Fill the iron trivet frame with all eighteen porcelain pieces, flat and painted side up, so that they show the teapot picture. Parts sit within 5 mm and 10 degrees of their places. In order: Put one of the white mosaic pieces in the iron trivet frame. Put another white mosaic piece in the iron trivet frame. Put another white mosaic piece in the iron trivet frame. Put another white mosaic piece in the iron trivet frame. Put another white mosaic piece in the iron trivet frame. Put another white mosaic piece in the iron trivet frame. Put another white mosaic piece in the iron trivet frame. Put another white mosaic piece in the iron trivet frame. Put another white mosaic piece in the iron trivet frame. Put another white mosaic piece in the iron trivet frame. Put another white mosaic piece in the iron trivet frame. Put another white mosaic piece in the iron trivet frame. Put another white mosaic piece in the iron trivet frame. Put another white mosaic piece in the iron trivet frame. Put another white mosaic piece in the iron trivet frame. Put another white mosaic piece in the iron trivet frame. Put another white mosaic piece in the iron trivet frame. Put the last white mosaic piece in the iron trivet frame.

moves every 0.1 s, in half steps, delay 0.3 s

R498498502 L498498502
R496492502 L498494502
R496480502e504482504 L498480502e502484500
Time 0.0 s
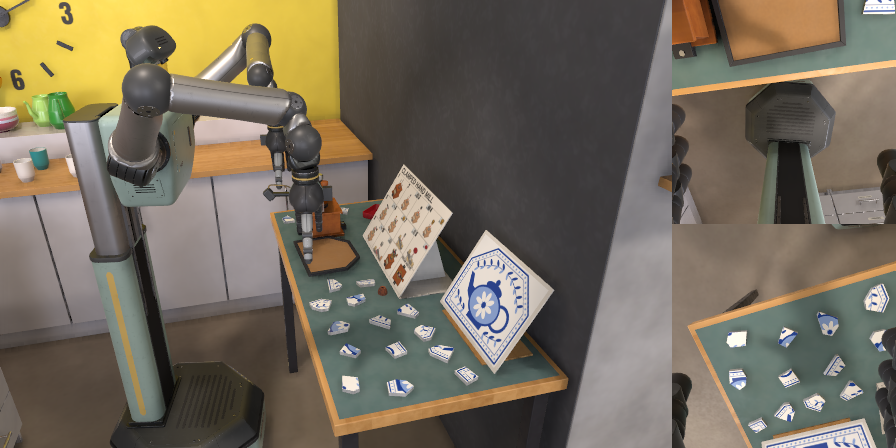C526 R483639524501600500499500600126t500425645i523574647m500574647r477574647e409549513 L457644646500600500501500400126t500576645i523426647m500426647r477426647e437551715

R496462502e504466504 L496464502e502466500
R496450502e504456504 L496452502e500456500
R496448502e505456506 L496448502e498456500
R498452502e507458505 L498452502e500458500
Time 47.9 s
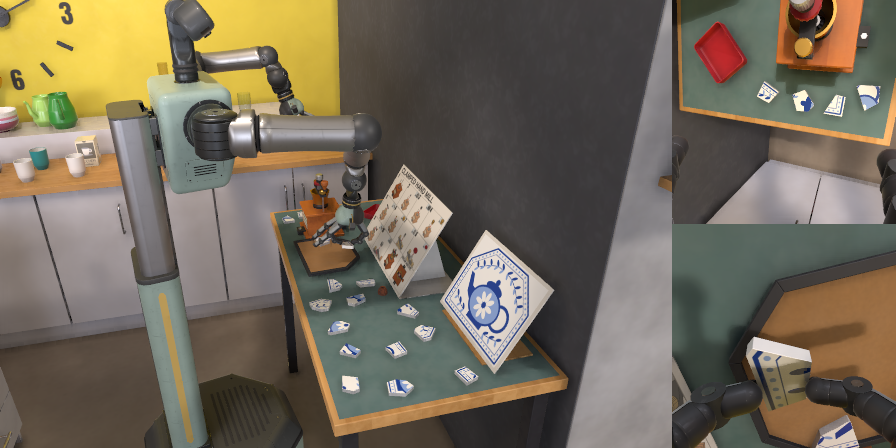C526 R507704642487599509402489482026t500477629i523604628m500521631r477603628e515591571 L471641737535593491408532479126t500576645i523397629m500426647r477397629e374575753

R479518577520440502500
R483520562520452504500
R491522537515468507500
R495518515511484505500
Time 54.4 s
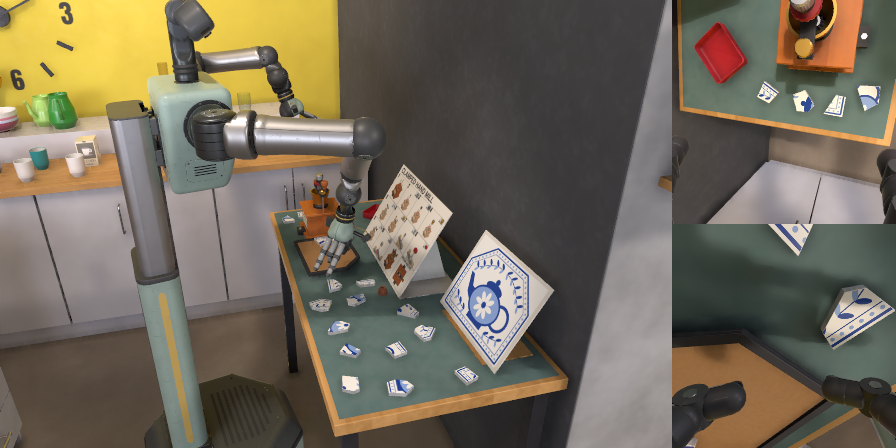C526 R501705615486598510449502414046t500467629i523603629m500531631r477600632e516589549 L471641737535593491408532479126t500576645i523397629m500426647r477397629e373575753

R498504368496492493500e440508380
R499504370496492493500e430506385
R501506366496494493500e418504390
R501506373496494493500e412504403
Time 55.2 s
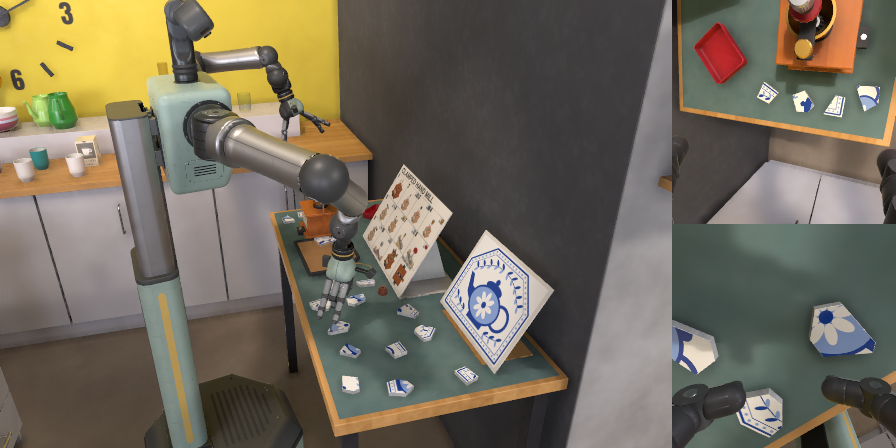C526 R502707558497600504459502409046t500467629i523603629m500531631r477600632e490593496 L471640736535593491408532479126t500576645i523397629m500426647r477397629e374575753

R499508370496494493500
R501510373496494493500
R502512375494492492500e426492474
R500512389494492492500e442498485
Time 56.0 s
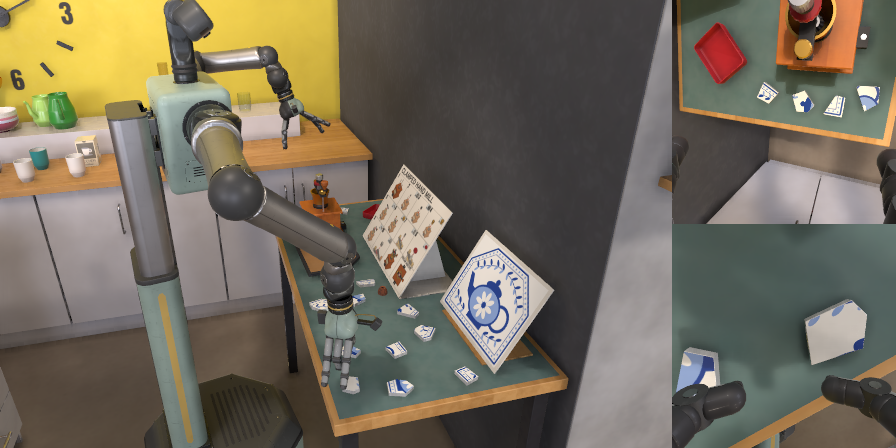C526 R502711502507600498470500404046t500467629i523603629m500531631r477600632e451588474 L471641736535593491408532479126t500576645i523397629m500426647r477397629e374575753

R499502496499500498500e502496499
hold
R498498501
hold
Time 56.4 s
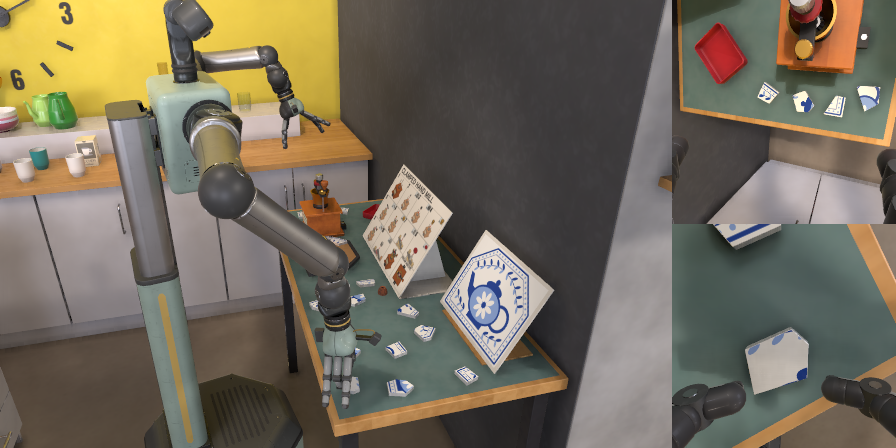C526 R503714493512599494472498404046t500467629i523603629m500531631r477600632e449587474 L471640736535593491408532479126t500576645i523397629m500426647r477397629e374575753

hold
R499498502
R499498504
hold
hold
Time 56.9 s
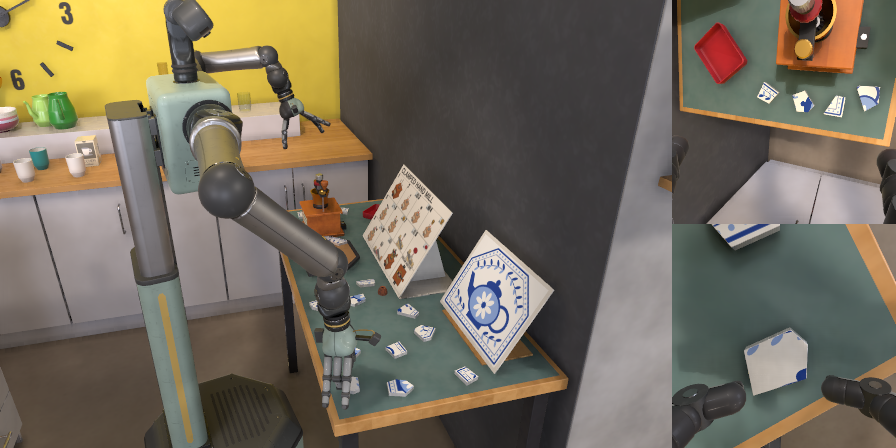C526 R502714493513599494472498404046t500467629i523603629m500531631r477600632e449587474 L471640736535593491408532479126t500576645i523397629m500426647r477397629e374575753

hold
R500510500
R502522501
R502526501
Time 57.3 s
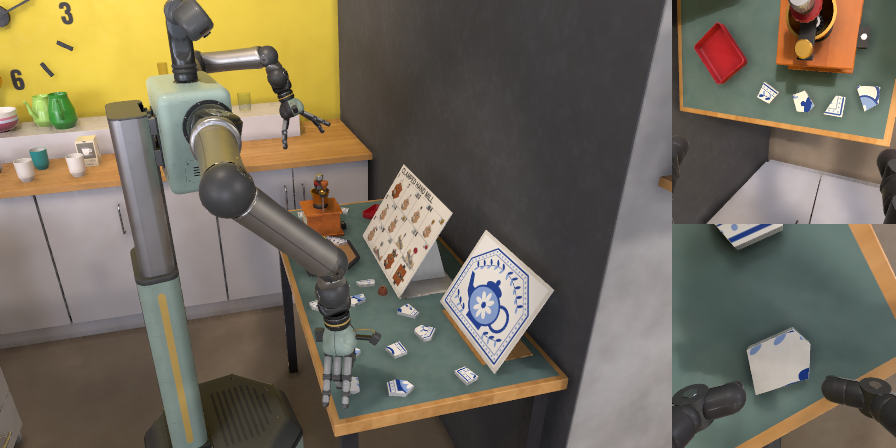C526 R503714493513599494472498404046t500467629i523603629m500531631r477600632e449587474 L471640736535593491408532479126t500576645i523397629m500426647r477397629e374575753

R500522500
R500512500
hold
hold
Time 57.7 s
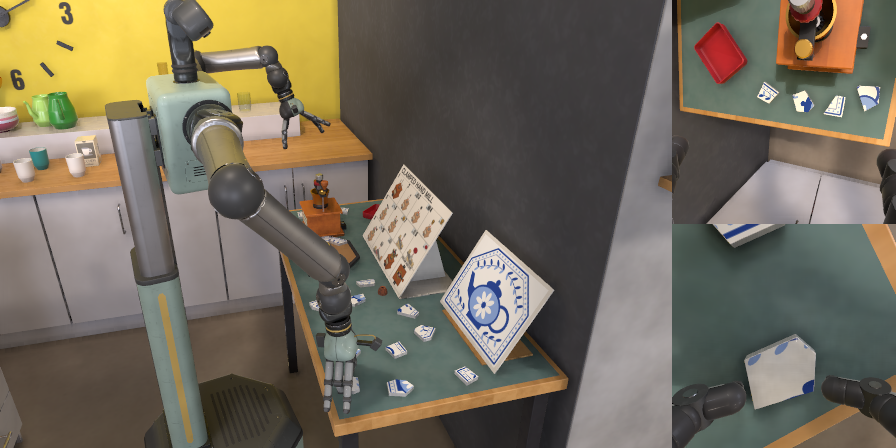C526 R503718493512599494472498404046t500467629i523603629m500531631r477600632e453588475 L471640736535593491408532479126t500576645i523397629m500426647r477397629e374575753

hold
R498500501m500498499r500503498
Rt500504500m500494499
R498500501t500507500m500491500
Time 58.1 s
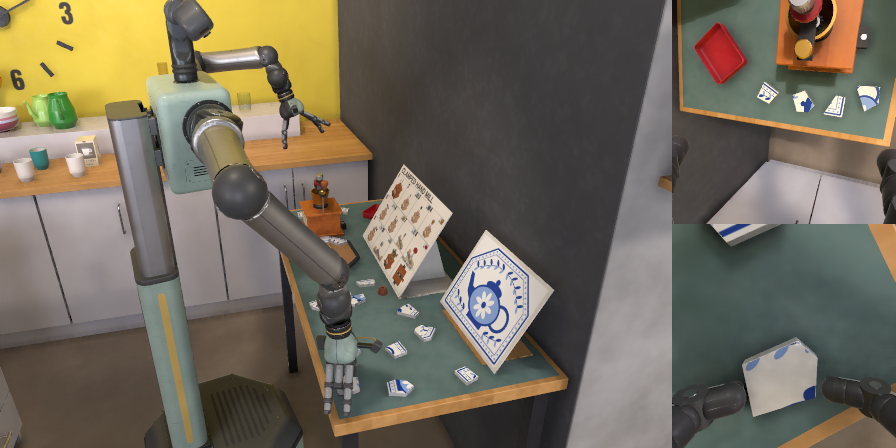C526 R503720493513599494472498404046t500467629i523603629m500531631r477600632e455588475 L471640736535593491408532479126t500576645i523397629m500426647r477397629e374575753

Rt500507500m500495500
Rt500501500m500499500
Rt500503498i500499501m500494497r500498501
Ri500497502r500496503
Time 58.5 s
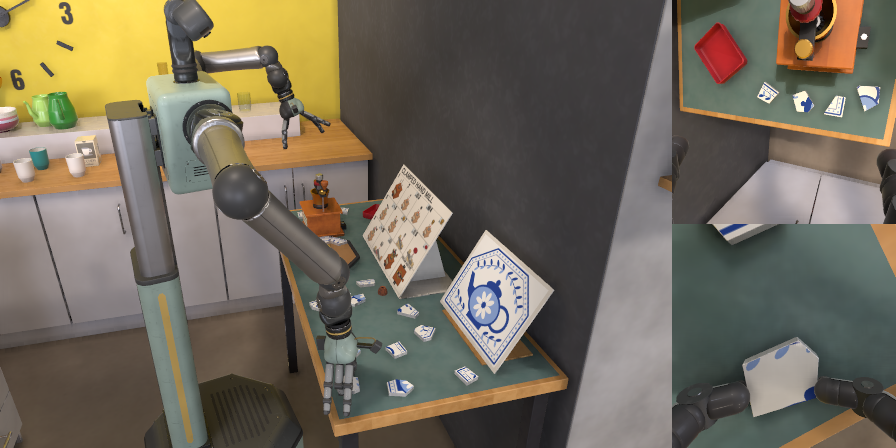C526 R503720493513599494472498404039t500470629i523603629m500527630r477602630e455588475 L471640736535593491408532479126t500576645i523397629m500426647r477397629e374575753

Rt500504499i500497503r500496504
R498496499m500493498
R498492499t500505499i500495504r500496503
R500488500t500506498i500497503m500491497r500498501
R498484499
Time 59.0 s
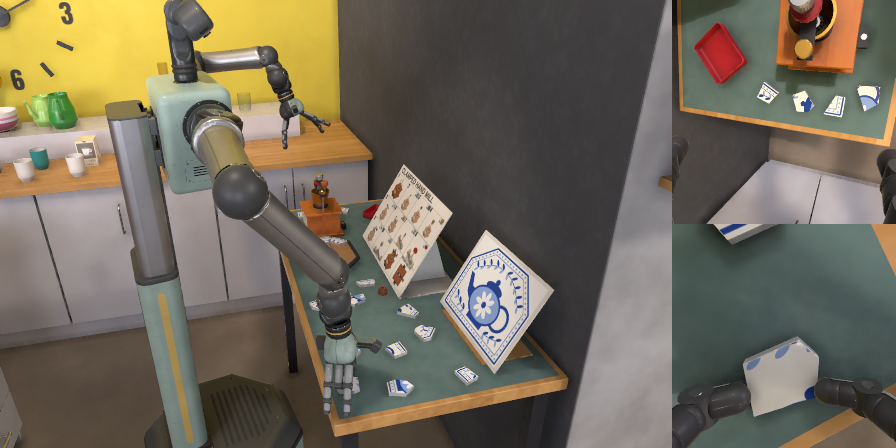C526 R503720493512599494472498404039t500470629i523600631m500526630r477599632e455588475 L471640736535593491408532479126t500576645i523397629m500426647r477397629e374575753

R498488499t500507497i500497502m500489496r500497502
hold
Rt500508497m500488495r500496503
Rt500509497i500497502m500487495r500496503
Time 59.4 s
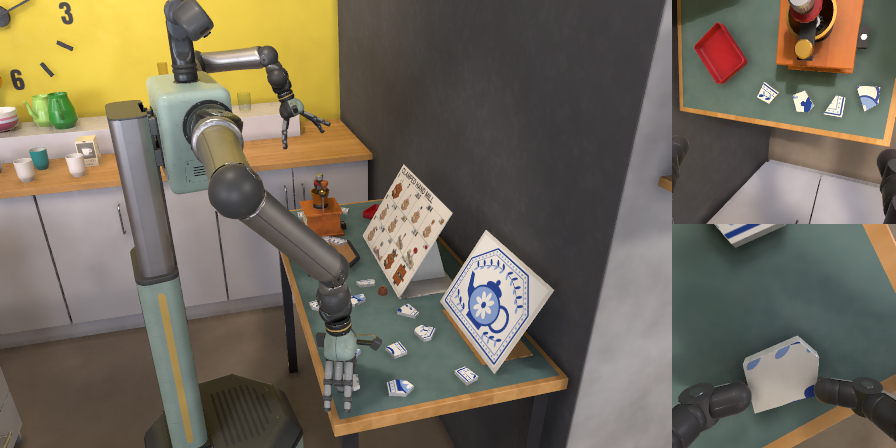C526 R503718493513599494472498404038t500470629i523597634m500526631r477597634e453588475 L471640736535593491408532479126t500576645i523397629m500426647r477397629e374575753

R498496501t500509496i500496503m500486494
R498486508t500510496i500496503m500485494r500497502
R496476520502498501500
R496470549501492502500t500511495i500498501m500483493r500497502
R493468577499488502500
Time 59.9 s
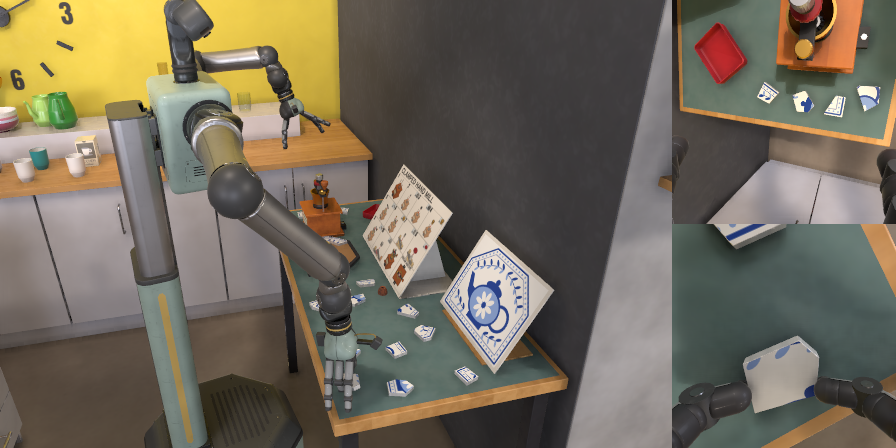C526 R503717494513599494472498404038t500471629i523593637m500526631r477592638e453587475 L471640736535593491408532479126t500576645i523397629m500426647r477397629e374575753

R493468607499486502500t500512495i500498501m500482492r500497502
R492472623499484504500i500497502m500481491
R492474629499482504500
R490478629499482502500t500514494i500497502m500480490r500497501
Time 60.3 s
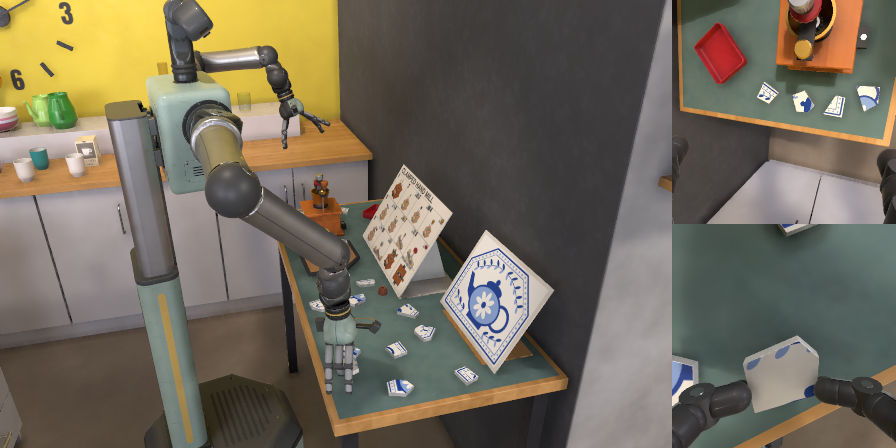C526 R503712504512599495477498403038t500471629i523589639m500526631r477589639e452587475 L471640736535593491408532479126t500576645i523397629m500426647r477397629e374575753

R492480631499480502500
R492482631499480502500t500515493i500498501m500478489r500497501
R492484631499482502500
R492486631499482502500t500516492i500498501m500477488r500498501e615524604
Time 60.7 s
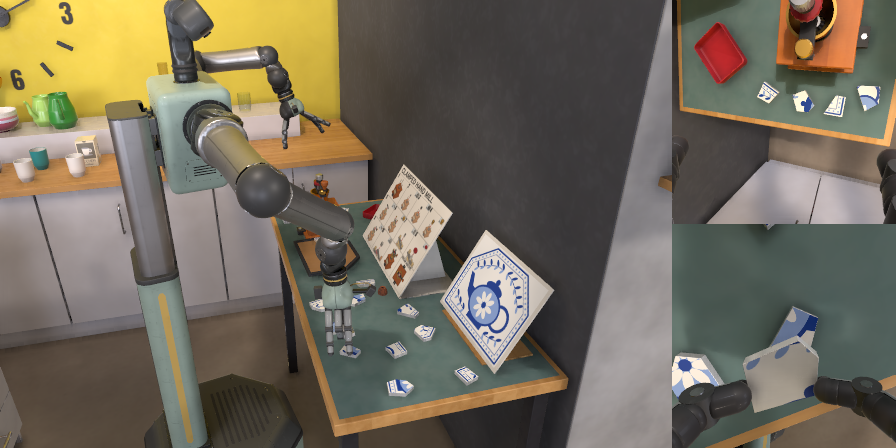C526 R501706531510599496489497401038t500470630i523586641m500526631r477586641e467590480 L471641736535593491408532479126t500576645i523397629m500426647r477397629e374575753

R492488631499482502500
R492490631499482502500i500497501m500475487r500498502
R491494635499482502500
R489498633499482502500t500518491i500497501m500474486r500497502e569514644
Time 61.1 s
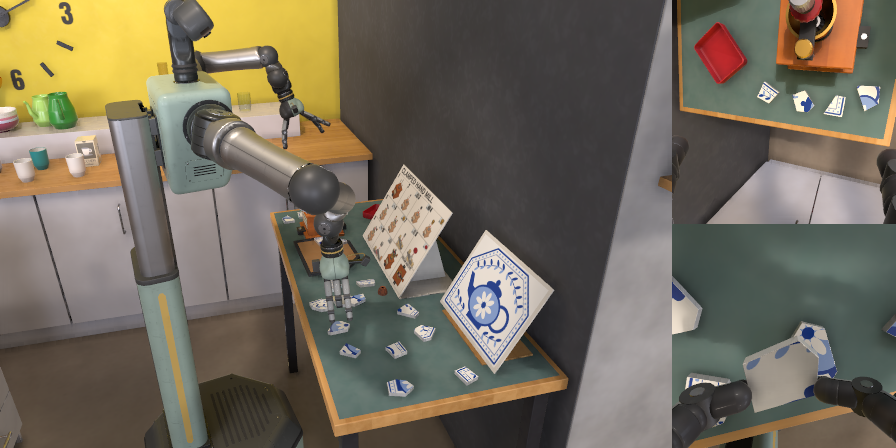C526 R500703560509600497504497400038t500471630i523584642m500526631r477583642e491596498 L471641736535593491408532479126t500576645i523397629m500426647r477397629e374575753

R489500634501480502500i500497501e559492651
R490502629501482502500e540492646
R492504631499482502500e524504643
R490504629499482502500i500499501m500473485r500498501e512492641
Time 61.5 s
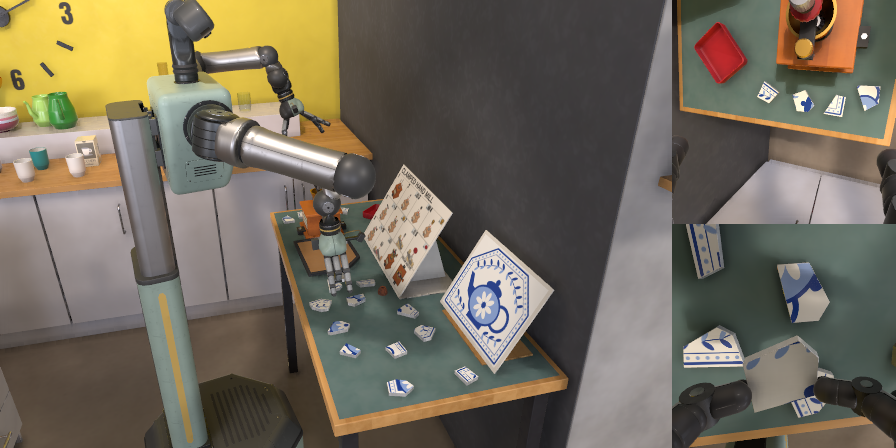C526 R498702590508600498517496402038t500471630i523581643m500526631r477582644e509601528 L471640736535593491408532479126t500576645i523397629m500426647r477397629e374575753

R491508629501482502500e499490635
R492510631502480501500
R490512629502480501500
R492514625501482502500
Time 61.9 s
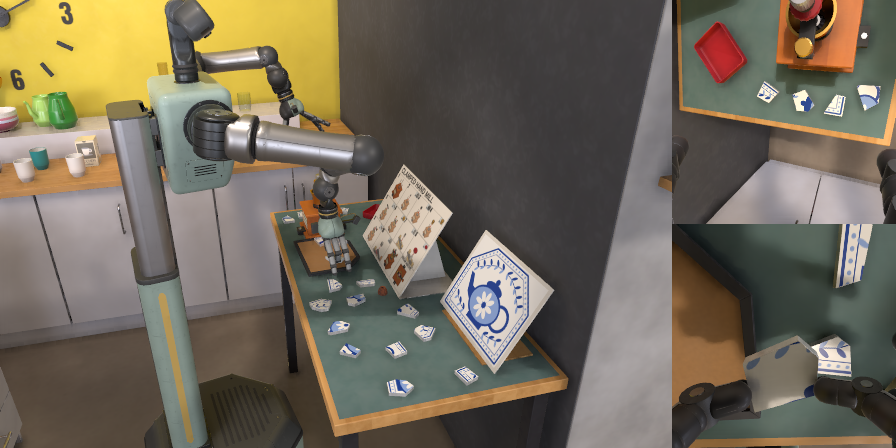C526 R496703619507600498531496405038t500471630i523579644m500526631r477580644e515599559 L471641737535593491408532479126t500576645i523397629m500426647r477397629e374575753

R493518615501484502500
R494520590502488501500
R493520557504492501500
R498516527
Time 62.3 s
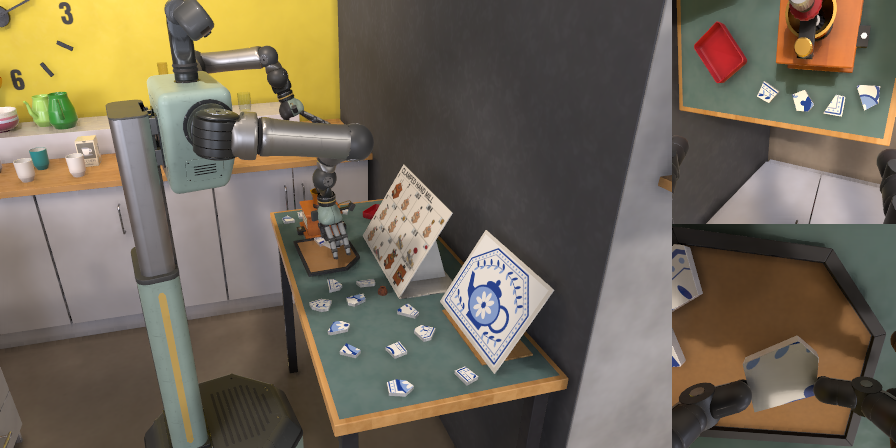C526 R495706648505600499544497410038t500471630i523578645m500526631r477579645e510601587 L471641737535593491408532479126t500576645i523397629m500426647r477397629e374575753

R501508504
hold
hold
hold
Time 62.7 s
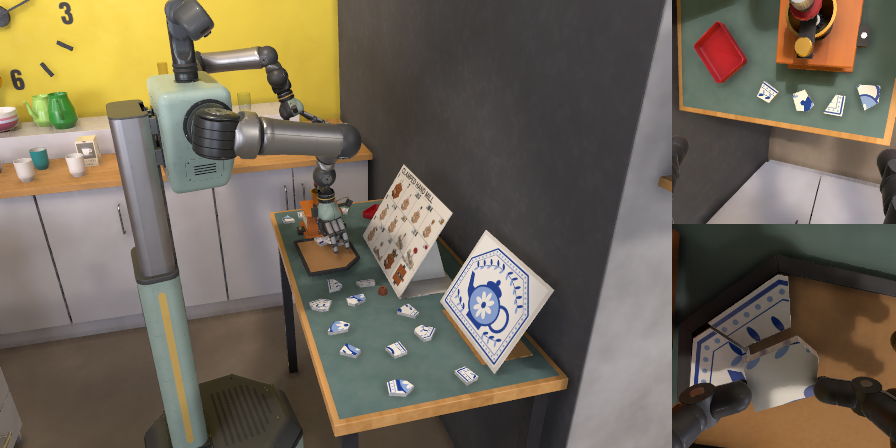C526 R494711662504600500550498413038t500471630i523578645m500526631r477578645e504604599 L471641737535593491408532479126t500576645i523397629m500426647r477397629e374575753

hold
R499498498
R499498496
hold
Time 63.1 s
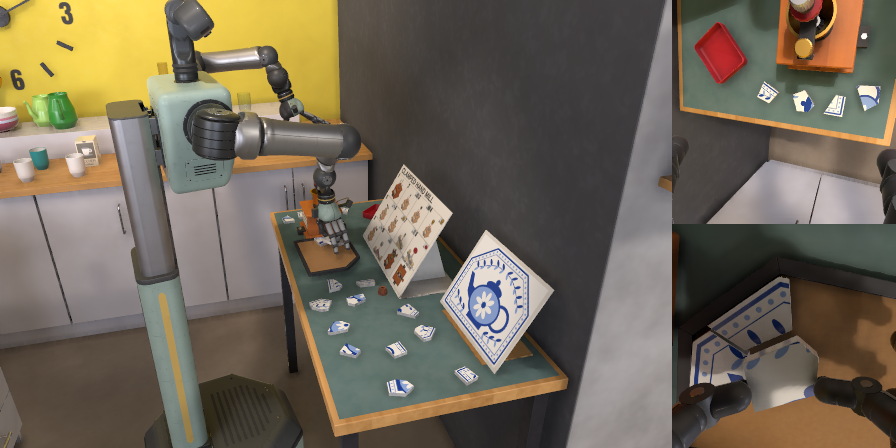C526 R494711662504600501550499413038t500471630i523578645m500526631r477578645e504605599 L471641737535593491408532479126t500576645i523397629m500426647r477397629e374575753

R499498496
hold
hold
R499502498498498499500
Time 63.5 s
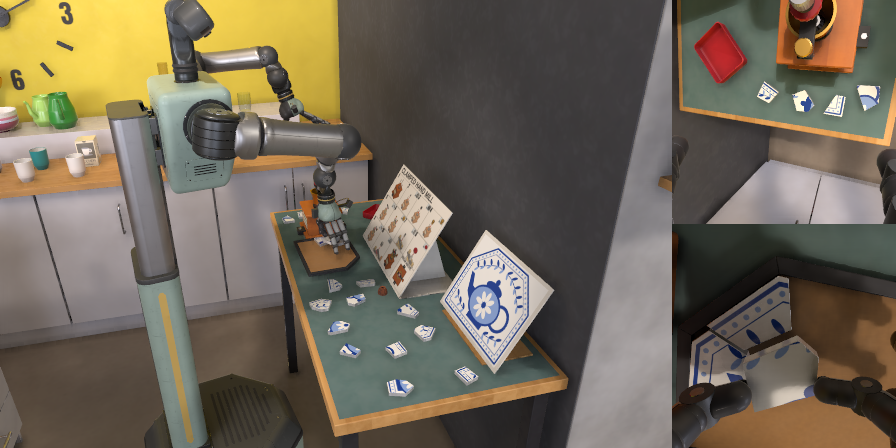C526 R494711662504600501550499413038t500471630i523578645m500526631r477578645e504605598 L471641737535593491408532479126t500576645i523397629m500426647r477397629e374575753

R499506498496500499500
R497508497
R497510497498500499500
R499510498
R499510498
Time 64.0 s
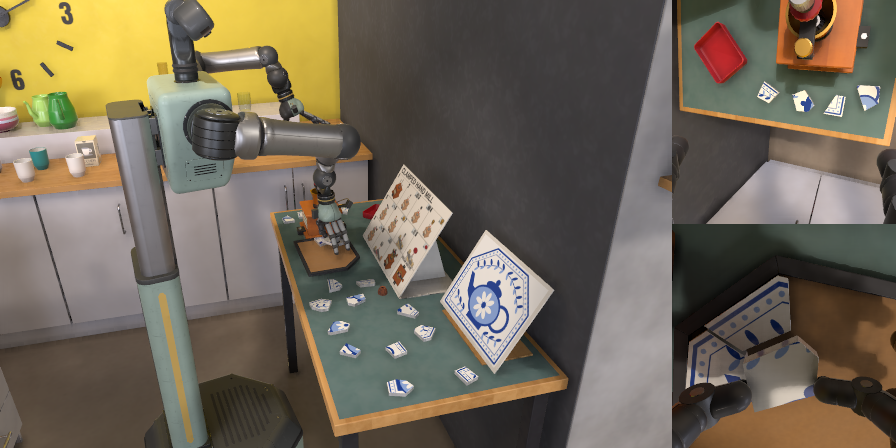C526 R494712662504600499550497414038t500471630i523578645m500526631r477578645e504605600 L471641737535593491408532479126t500576645i523397629m500426647r477397629e374575753

R501508498
R498506499
R498504499t500519490i500499500m500474486r500499500
R500500500
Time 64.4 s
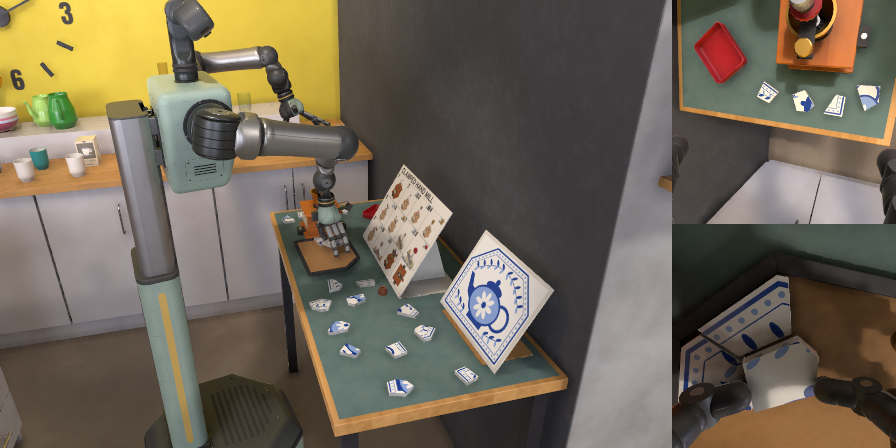C526 R494715662505600498550496414038t500471630i523578645m500526631r477578645e503606601 L471641737535593491408532479126t500576645i523397629m500426647r477397629e374575753

R500498500
hold
hold
Rt500514493m500479491
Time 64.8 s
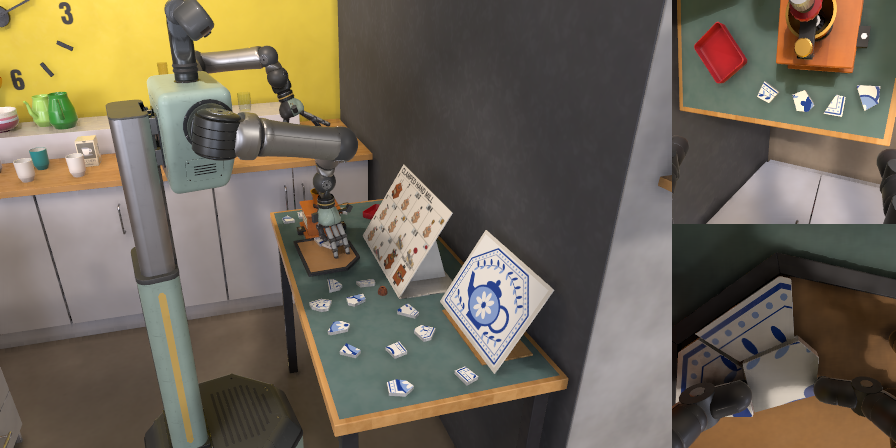C526 R494716662505600498550496414038t500471630i523577645m500526631r477577645e502607601 L471641737535593491408532479126t500576645i523397629m500426647r477397629e374575753

Rt500505498m500492498
Rt500499500m500500501
Rm500501500
Rt500498500
Rt500498500i500505498m500503499r500505498
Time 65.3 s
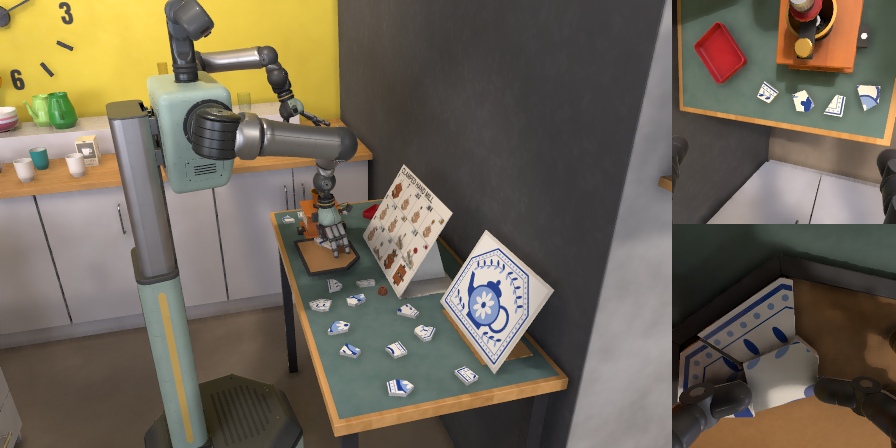C526 R494716663505600498550496414038t500471630i523577645m500526631r477577645e502607601 L471641737535593491408532479126t500576645i523397629m500426647r477397629e374575753

Ri500513493r500513493
Rt500499499i500514492r500514492
Ri500514492r500516490
Ri500511493r500512491
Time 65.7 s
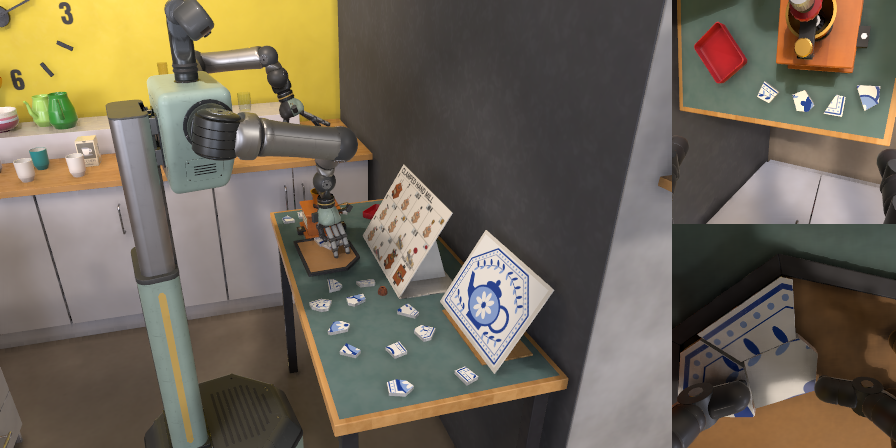C526 R494716663505600498550496414039t500470630i523577645m500527631r477577645e502607601 L471641737535593491408532479126t500576645i523397629m500426647r477397629e374575753

Ri500510493r500510492
Ri500507494
Rt500501500r500504497
hold
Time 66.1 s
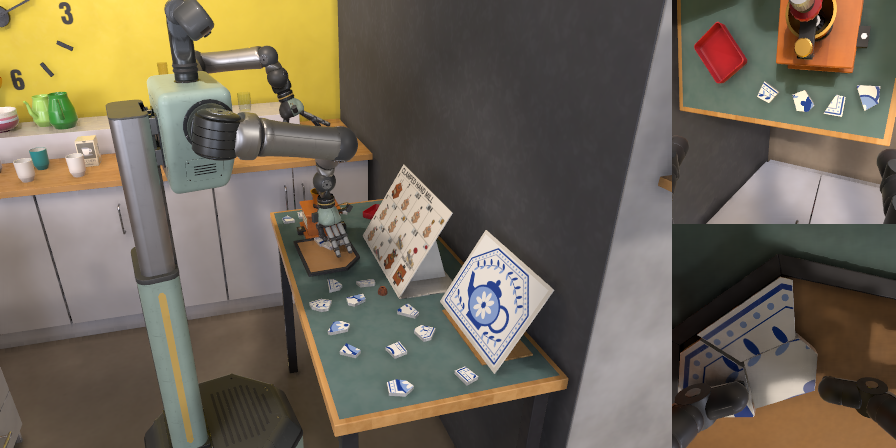C526 R494716663505600498550496414043t500469629i523596635m500529631r477596634e502607601 L471641737535593491408532479126t500576645i523397629m500426647r477397629e374575753

R499490498
R499480498
R499464496
R498448493499498502500
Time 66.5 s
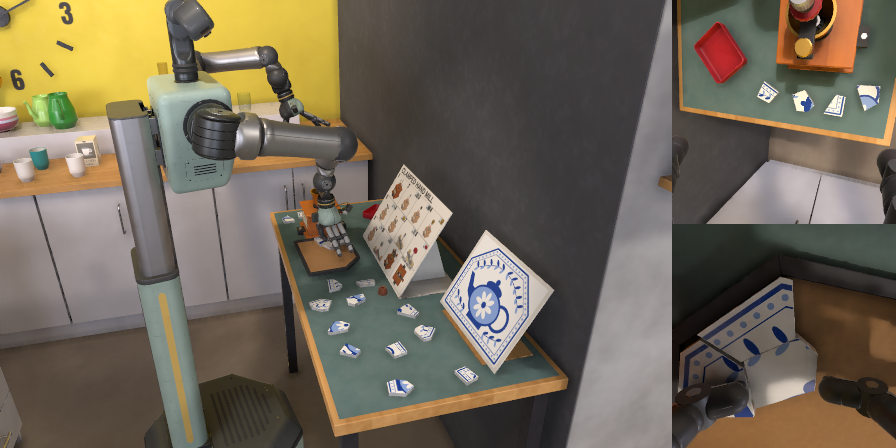C526 R494716663505600498550496414043t500469629i523602630m500529631r477603629e502607601 L471641737535593491408532479126t500576645i523397629m500426647r477397629e374575753

R496430493499494502500
R493418489499492502500
R493414489501492502500e514428494
R493412489499490502500e508412494
